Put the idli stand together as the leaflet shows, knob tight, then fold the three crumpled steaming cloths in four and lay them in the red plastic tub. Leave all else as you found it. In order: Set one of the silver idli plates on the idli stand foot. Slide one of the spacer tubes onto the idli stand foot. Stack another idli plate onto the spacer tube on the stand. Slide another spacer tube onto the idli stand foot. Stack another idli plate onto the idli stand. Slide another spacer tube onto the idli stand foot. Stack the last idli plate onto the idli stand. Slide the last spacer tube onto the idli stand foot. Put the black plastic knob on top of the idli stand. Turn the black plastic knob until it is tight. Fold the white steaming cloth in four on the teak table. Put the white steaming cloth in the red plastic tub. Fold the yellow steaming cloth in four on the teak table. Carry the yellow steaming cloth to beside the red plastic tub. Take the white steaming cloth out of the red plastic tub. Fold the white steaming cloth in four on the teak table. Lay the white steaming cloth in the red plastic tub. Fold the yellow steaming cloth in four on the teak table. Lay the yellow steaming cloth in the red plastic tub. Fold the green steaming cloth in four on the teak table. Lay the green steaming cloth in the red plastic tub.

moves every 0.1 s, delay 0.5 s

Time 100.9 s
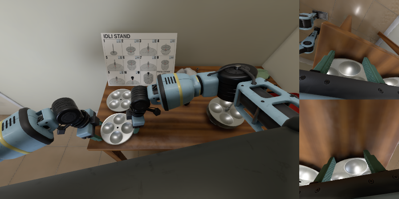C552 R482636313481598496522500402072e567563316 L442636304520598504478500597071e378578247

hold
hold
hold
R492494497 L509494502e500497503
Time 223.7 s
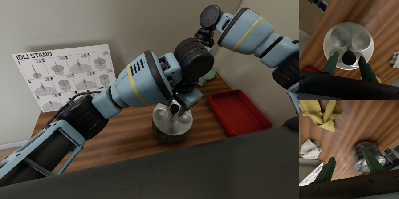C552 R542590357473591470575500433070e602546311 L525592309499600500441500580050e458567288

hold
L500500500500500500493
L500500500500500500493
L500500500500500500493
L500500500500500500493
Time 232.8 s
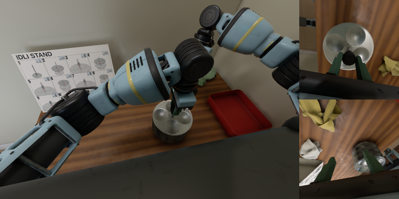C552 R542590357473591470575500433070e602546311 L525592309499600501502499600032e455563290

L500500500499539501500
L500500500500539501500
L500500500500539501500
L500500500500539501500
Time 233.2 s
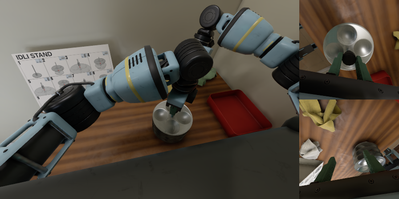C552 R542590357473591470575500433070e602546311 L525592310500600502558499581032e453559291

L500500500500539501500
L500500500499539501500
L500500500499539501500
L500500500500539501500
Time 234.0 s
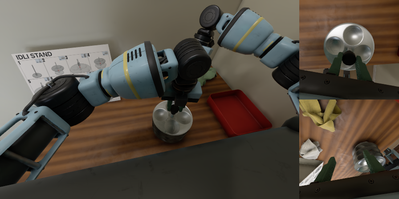C552 R542590357473591470575500433070e602546311 L525592309501600500597499475032e452554292

L500500500500506500500
hold
hold
L500500500500500500518
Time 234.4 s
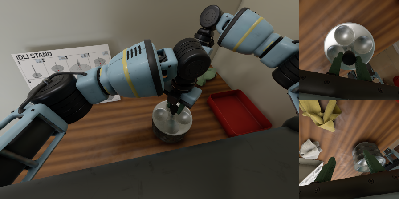C552 R542590357473591470575500433070e602546311 L525592309501600500567499426032e451552293

hold
hold
hold
hold
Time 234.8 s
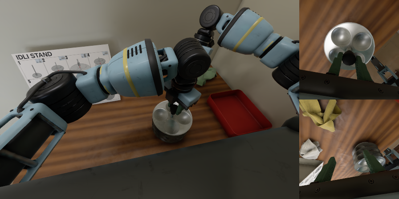C552 R542590357473591470575500433070e602546311 L525592309501600499559499419032e451552293

hold
L500500500500494500500
L500500500500475500500
L500500500500459500500
L501500500500452499500
L501500500501451500500
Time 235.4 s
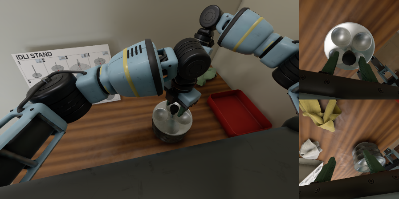C552 R542590357473591470575500433070e602546311 L525592309501600499559499419050e451552293

L500500500501451500500
L500500500500452500500
L499501500500451500500
L500500501500450499500
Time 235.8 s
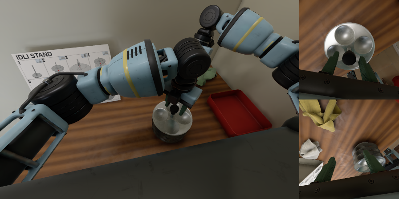C552 R542590357473591470575500433070e602546311 L525592309501600500587499452050e452555292

L500500500500451499500
L500500500501452500500
L500500499500452500500
L501500499500452500500
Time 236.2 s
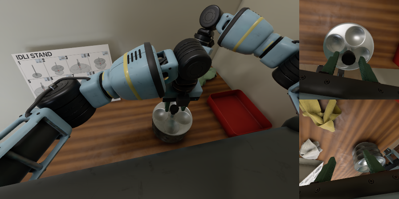C552 R542590357473591470575500433070e602546311 L525592309500600501597499524050e453558292

L500501500500452500500
L500500501500451500500
L500500500500451500500
L500500500501452500500
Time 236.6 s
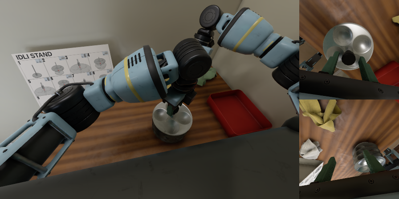C552 R542590357473591470575500433070e602546311 L525592310500600501554499584050e455562290

L499500500501461500500
L499500500500480500500
hold
hold
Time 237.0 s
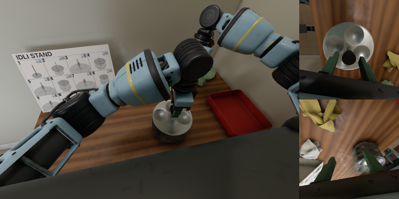C552 R542590357473591470575500433070e602546311 L525592310499600501483499599050e458567288

L500500499500500500500
hold
L500500500
hold
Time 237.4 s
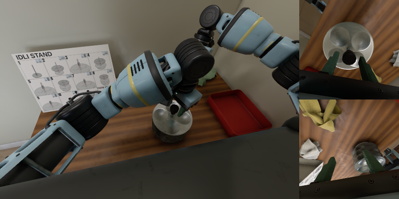C552 R542590357473591470575500433070e602546311 L525592310498600501441499581050e458567288

hold
L500500500500500500493
hold
hold
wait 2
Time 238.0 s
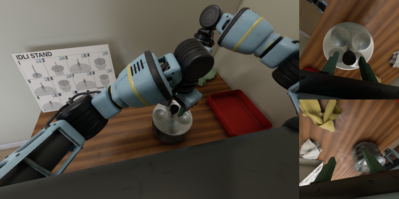C552 R542590357473591470575500433070e602546311 L525593309499600501441499581050e458567288

hold
L500500500500500500493
hold
L500500500500500500493
hold
L500500500500500500493
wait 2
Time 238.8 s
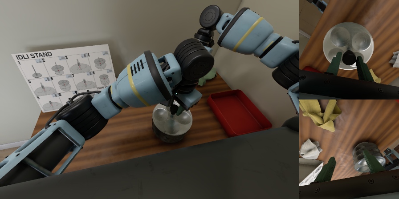C552 R542590357473591470575500433070e602546311 L525593309499600501441499581037e458567288

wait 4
L500500500500508500500
L500500500500523500500
L500500500500535500500
L500500500500539500500
L500500501500539500500
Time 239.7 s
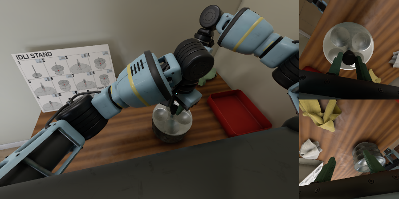C552 R542590357473591470575500433070e602546311 L525593309498600501441499581032e458567288

L500500501500539501500
L500500500500539501500
L501500500500539500500
L501500500499540500500
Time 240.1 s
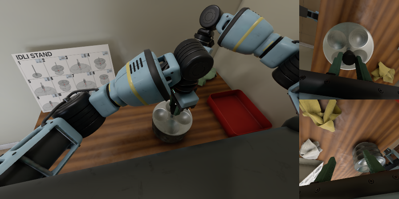C552 R542590357473591470575500433070e602546311 L525593309499600501483499599032e456564289

L500500500500486500500
hold
hold
hold
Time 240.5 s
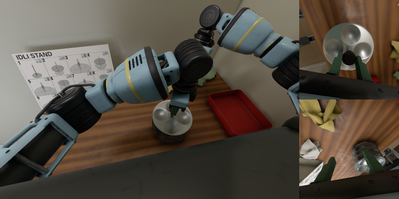C552 R542590357473591470575500433070e602546311 L525593310500600502541499591032e454561291

hold
L500500500500500500518
hold
hold
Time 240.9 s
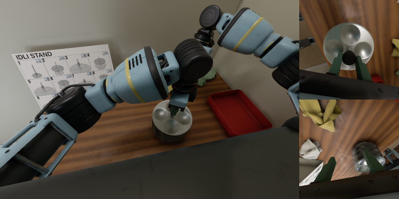C552 R542590357473591470575500433070e602546311 L525593309499600501530499595032e455562290

hold
hold
hold
L500500500500490500500
L500500500500471500500
